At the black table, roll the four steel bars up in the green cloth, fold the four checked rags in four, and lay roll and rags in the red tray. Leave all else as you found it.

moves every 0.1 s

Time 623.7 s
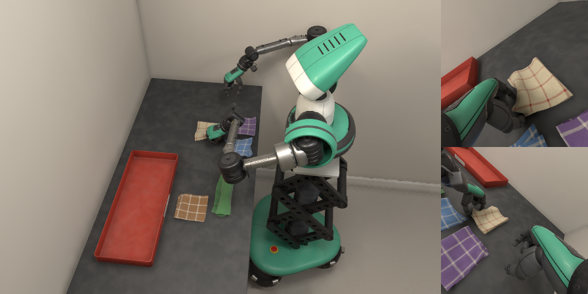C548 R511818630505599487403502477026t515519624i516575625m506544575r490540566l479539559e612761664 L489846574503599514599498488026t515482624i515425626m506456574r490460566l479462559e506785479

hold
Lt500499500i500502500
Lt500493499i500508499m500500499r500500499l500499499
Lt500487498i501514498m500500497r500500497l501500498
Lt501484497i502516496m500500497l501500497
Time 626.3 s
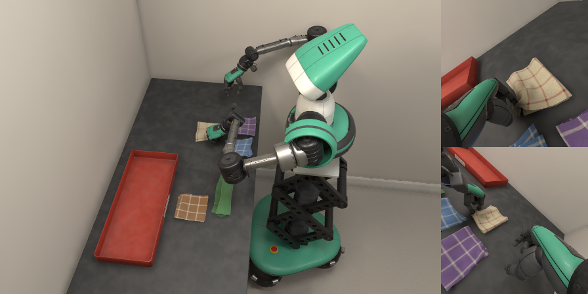C548 R511818630505599487403502477026t515519624i516575625m506544575r490540566l479539559e612761664 L489846574504599514599498488000t516461623i516446624m506456565r490459558l479460553e506785479

Lt500499500m500499499r500498499l500499499
Lt500500501i500499500m500499501r500499501l500500501
Lt500501501i500498501m500500503r500500503l500500502
Lm500501504r500501503l501501503
Lm500501504r500501503l501501503
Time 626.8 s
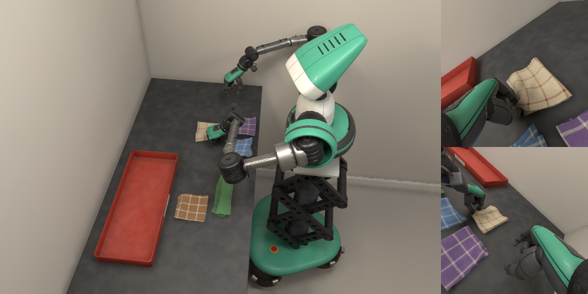C548 R511818630505599487403502477026t515519624i516575625m506544575r490540566l479539559e612761664 L489846574504599514599498488000t515463624i517445624m506456567r490459560l478460554e506785479

Lt500496498i500503499r500500503
Lt501491497i501508498m500499500r500499500
Lt501488496i502511496m500500497r500499498l500499498
Lt501488496
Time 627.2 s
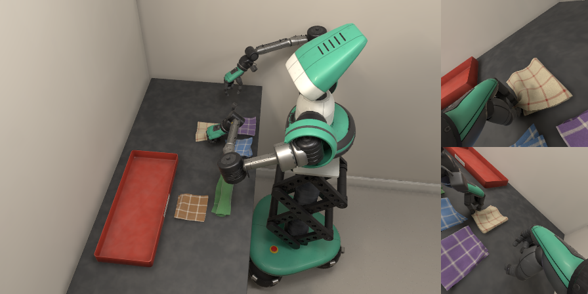C548 R511818630505599487403502477026t515519624i516575625m506544575r490540566l479539559e612761664 L488846574504599514599498488000t515462624i517447624m507456568r490458561l479460555e506785479

Li502510496m500500497r500500497l500499498
Lm500500497l500499498
Lr500499497
Lm500499498l500499498
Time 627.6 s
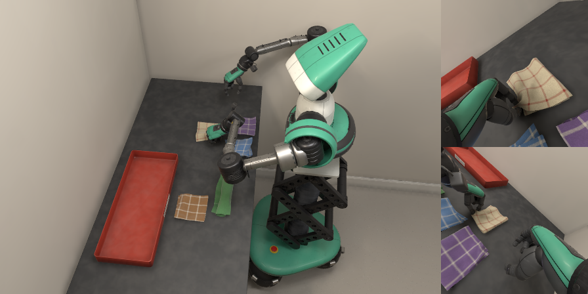C548 R511818630505599487403502477026t515519624i516575625m506544575r490540566l479539559e612761664 L489846574504599514599498488000t516462624i518447624m507456564r490458558l478459552e506785479

hold
Lm500499499
L500499500r499499499
L500496501
L500492502
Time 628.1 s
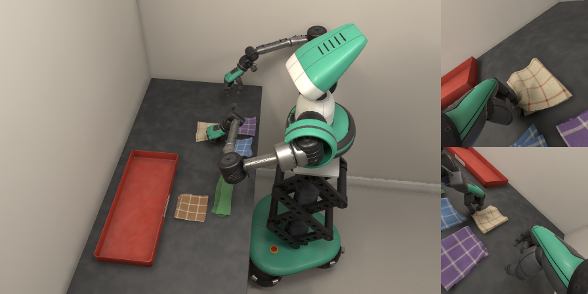C548 R511818630505599487403502477026t515519624i516575625m506544575r490540566l479539559e612761664 L489845574504599514599498488000t516462624i518447624m507455563r490457556l478458551e506785479

L500488503
L500484504
L500481506
L500478509
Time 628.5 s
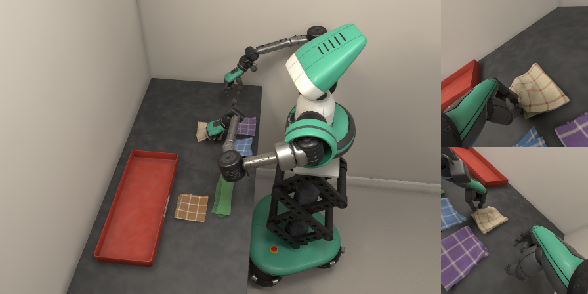C548 R511818630505599487403502477026t515519624i516575625m506544575r490540566l479539559e612761664 L488840575504599514599498488000t516461624i518447624m507455563r490457556l478458551e505783480

L499478511
L499477513e497488512
L499476514e497487514
L499474514e498487514
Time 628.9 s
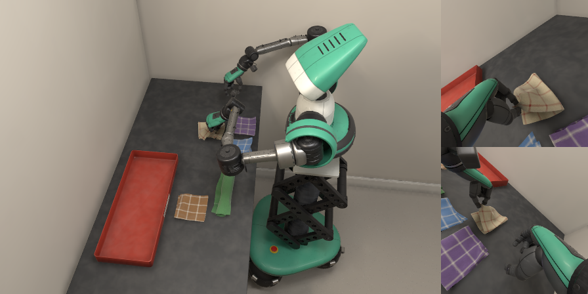C548 R511818630505599487403502477026t515519624i516575625m506544575r490540566l479539559e612761664 L488831580503599514599498488000t516461624i518447624m507455563r490457556l478458551e504779485

L499476514e498489514
L498478513
L499482511
L499486508
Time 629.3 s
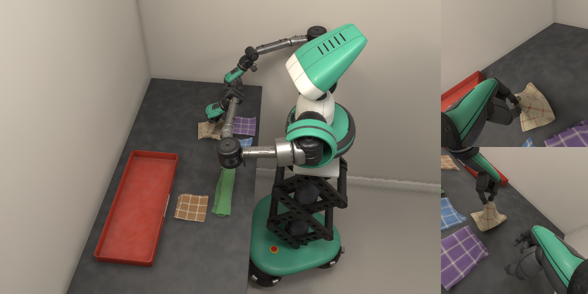C548 R511818630505599487403502477026t515519624i516575625m506544575r490540566l479539559e612761664 L487822585504599514599498488000t516461624i518447624m507455563r490457556l478458551e503775490

L500492505
L500496502
hold
hold
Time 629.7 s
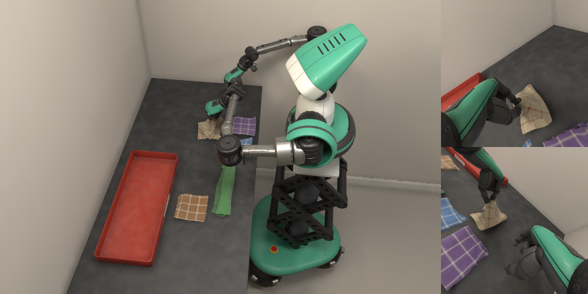C548 R511818630505599487403502477026t515519624i516575625m506544575r490540566l479539559e612761664 L487820587504599514599498488000t516461624i518447624m507455563r490457556l478458551e503774491

hold
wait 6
L500496502
L499491505
L499484510
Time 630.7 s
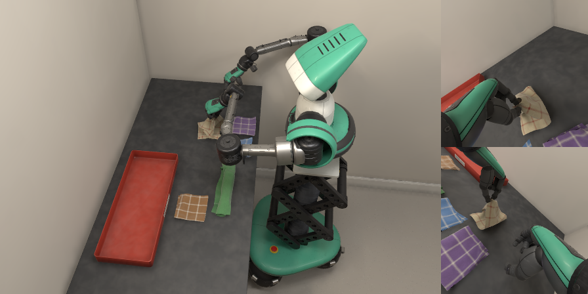C548 R511818630505599487403502477026t515519624i516575625m506544575r490540566l479539559e612761664 L487818588504599514599498488000t516461624i518447624m507455563r490457556l478458551e503774492

L499478514
L499472518
L499468520
L498466521
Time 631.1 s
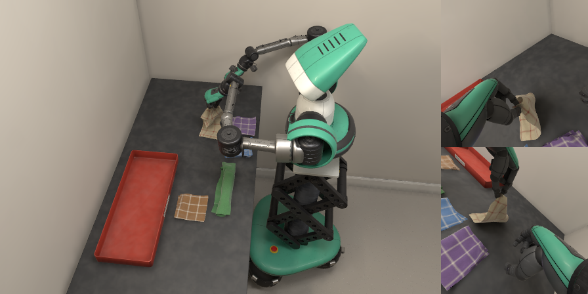C548 R511818630505599487403502477026t515519624i516575625m506544575r490540566l479539559e612761664 L487807595504599514599498488000t516461624i518447624m507455563r490457556l478458551e504770499

L498466521e505480522
L498465519e506478522
L497464517e506473518
L497463515e507465516
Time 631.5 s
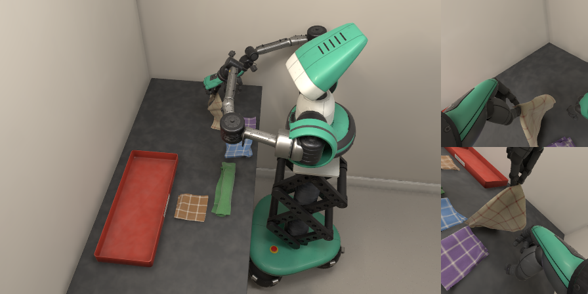C548 R511819630505599487403502477026t515519624i516575625m506544575r490540566l479539559e612760664 L486793603504599513599498488000t516461624i518447624m507455563r490457556l478458551e506761508

L496463513e508461511
L496461512e511458512
Re500500499 L496463511e513462511
L496464510e514467512
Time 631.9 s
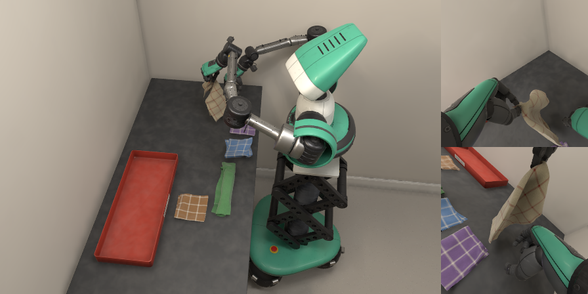C548 R511818630505599487403502477026t515519624i516575625m506544575r490540566l479539559e612761664 L484780607504599513599498488000t516461624i518447624m507455563r490457556l478458551e510745512

L497470508e513474510
L498478506e511480507
L499485504e508486505
L499493502
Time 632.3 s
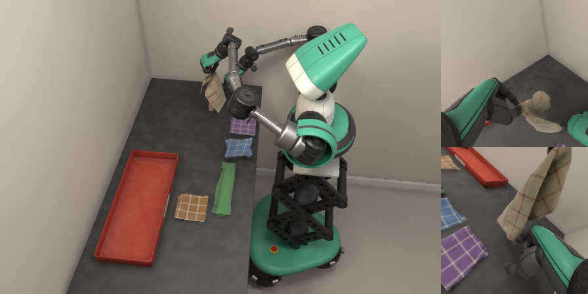C548 R511818630505599487403502477026t515519624i516575625m506544575r490540566l479539559e612761664 L483770610504599514599498488000t516461624i518447624m507455563r490457556l478458551e515737516

L499497500
hold
hold
hold
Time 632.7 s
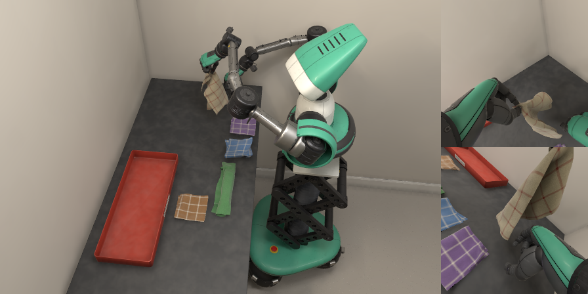C548 R511818630505599487403502477026t515519624i516575625m506544575r490540566l479539559e612761664 L483770610504599514599498488000t516461624i518447624m507455563r490457556l478458551e515736516

hold
hold
hold
hold
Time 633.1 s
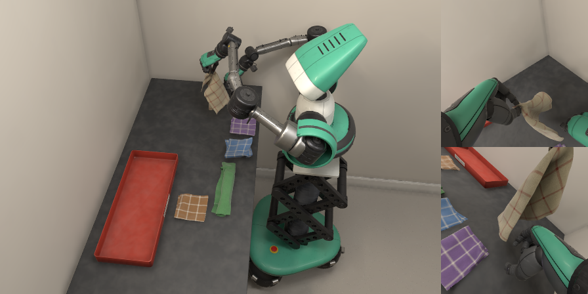C548 R511818630505599487403502477026t515519624i516575625m506544575r490540566l479539559e612761664 L483770610504599514599498488000t516461624i518447624m507455563r490457556l478458551e515736516

hold
hold
hold
hold
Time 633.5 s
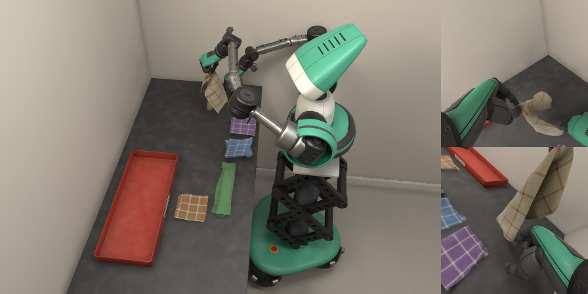C548 R511818630505599487403502477026t515519624i516575625m506544575r490540566l479539559e612761664 L483770610504599514599498488000t516461624i518447624m507455563r490457556l478458551e515736516

hold
hold
hold
hold
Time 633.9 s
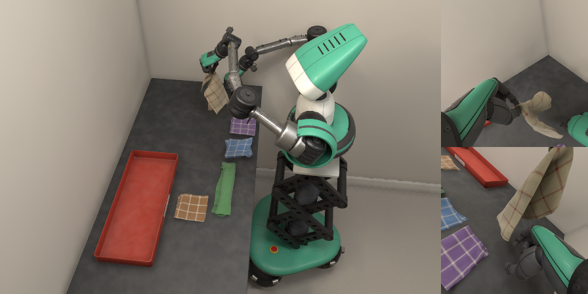C548 R511818630505599487403502477026t515519624i516575625m506544575r490540566l479539559e612761664 L483770610504599514599498488000t516461624i518447624m507455563r490457556l478458551e515736516

hold
hold
hold
hold
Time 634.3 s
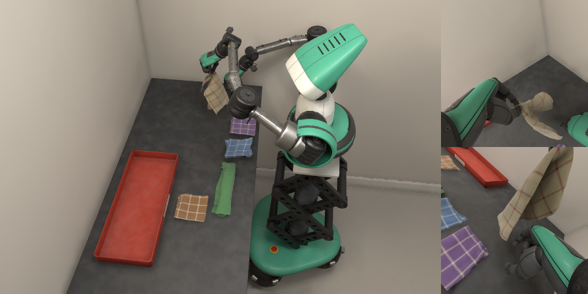C548 R511818630505599487403502477026t515519624i516575625m506544575r490540566l479539559e612761664 L483770610504599514599498488000t516461624i518447624m507455563r490457556l478458551e515736516

hold
hold
hold
hold
